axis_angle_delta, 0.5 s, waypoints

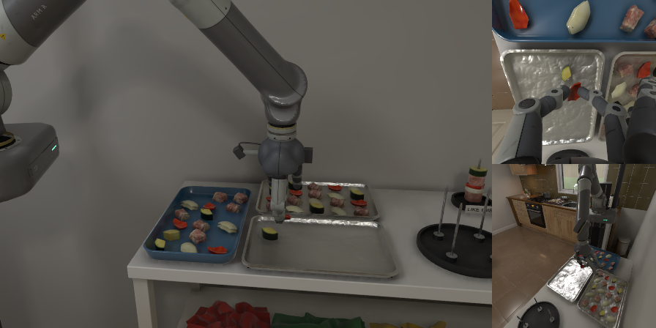R 656 -13 71, 2 7 -100, 32 94 7, 12, tips 0 -19 175, 30 117 164, 0 16 178, -30 117 164. Base. Camera 455 -828 491, 14 93 -35, 99 -15 -1

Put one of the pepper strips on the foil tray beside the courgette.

position: 2.1 -2.0 -2.6; rotation: -0.04 -0.02 -1.00 7.4; gripper: 0.0; thumb: 0.0 0.2 0.0; index: 0.0 0.0 0.1; middle: 0.0 -0.4 -0.1; ring: 0.0 0.0 0.1
base: 0.0 0.0 0.0
